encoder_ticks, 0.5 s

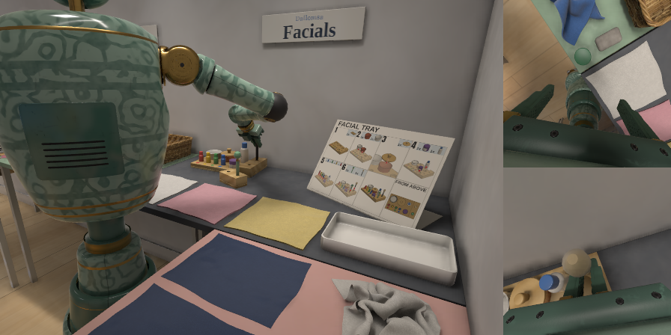R joints 1 68 -9 102 49 -81 99, 437 -588 121, 40 -51 -76, -77 -64 2, 12. L joints 96 25 -94 122 121 -104 129, 343 59 228, 0 0 -100, 0 -100 0, 110. Torso joints 376. Base. Camera -855 -193 448, 91 -26 -31, -27 -96 1
2057,2823,1942,3209,2606,1125,3172,12,3136,2334,975,3434,3424,861,3521,110,376,0,0,2048

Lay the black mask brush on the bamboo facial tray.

2061,2809,1933,3196,2588,1137,3167,9,3136,2334,975,3434,3424,861,3521,110,376,0,0,2048
